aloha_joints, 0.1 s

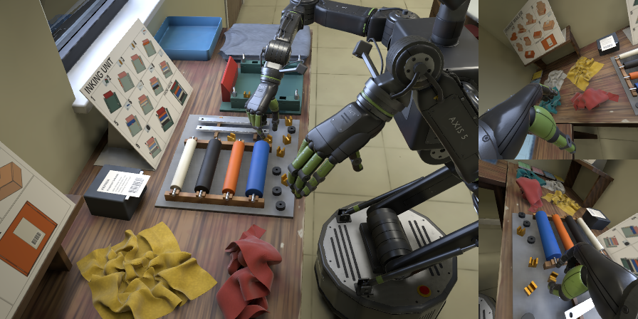R joints 92 38 -92 109 81 -50 38, 454 -12 57, -16 18 -97, 75 66 0, 19, tips 15 22 124, 15 70 125, 6 43 74, -10 40 66, -21 39 60. L joints 126 75 -75 97 83 -107 31, 400 448 329, 1 0 -100, -97 -25 -1, 96, tips 15 12 123, 21 -106 124, 4 -106 125, -13 -107 122, -28 -104 102. Torso joints 284. Base. Camera 543 948 829, 0 -74 -67, -100 4 -5
[2.191, 1.311, -1.304, 1.688, 1.445, -1.874, 0.540, 1.00, 0.015, 0.012, 0.123, 0.021, -0.106, 0.124, 0.004, -0.106, 0.125, -0.013, -0.107, 0.122, -0.028, -0.104, 0.102, 1.606, 0.668, -1.613, 1.909, 1.418, -0.873, 0.669, 0.20, 0.015, 0.022, 0.124, 0.015, 0.070, 0.125, 0.006, 0.043, 0.074, -0.010, 0.040, 0.066, -0.021, 0.039, 0.060, 0.284, 0.000, 0.000, 0.000]

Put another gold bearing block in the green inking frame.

[2.191, 1.311, -1.304, 1.688, 1.444, -1.874, 0.540, 1.00, 0.015, 0.012, 0.123, 0.021, -0.106, 0.124, 0.004, -0.106, 0.125, -0.013, -0.107, 0.122, -0.028, -0.104, 0.102, 1.582, 0.667, -1.623, 1.906, 1.390, -0.857, 0.673, 0.15, 0.015, 0.026, 0.124, 0.015, 0.065, 0.125, 0.006, 0.043, 0.074, -0.010, 0.040, 0.066, -0.021, 0.039, 0.060, 0.284, 0.000, 0.000, 0.000]
